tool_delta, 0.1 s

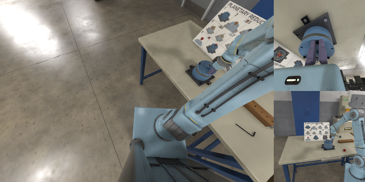R 467 468 356, -1 100 1, -97 0 -26, 9. Camera 1428, 0 90 43, 100 0 0

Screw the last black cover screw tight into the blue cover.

R500498500501500555491
